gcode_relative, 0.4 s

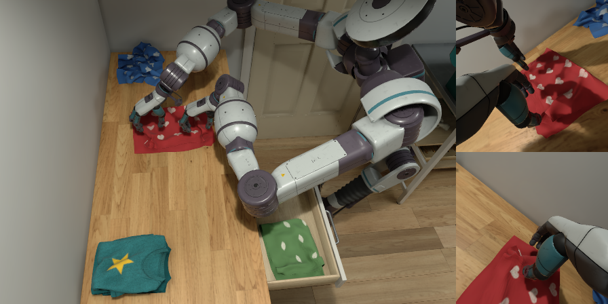R 864 -128 884, 0 0 -100, 99 13 0, 58, tips 21 19 153, 30 97 155, 6 98 154. L 669 -114 885, 0 1 -100, -100 1 0, 58, tips 21 -19 153, 30 -97 155, 6 -97 154. Base. Camera 719 898 2019, -11 -60 -79, -99 11 5

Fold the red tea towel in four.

T1 G91 G1 X-7.0 Y-53.7 Z7.7 A0.1 B-0.1 C2.8 S58.2
T2 G91 G1 X20.4 Y11.3 Z8.8 A0.1 B0.1 C-2.5 S57.9
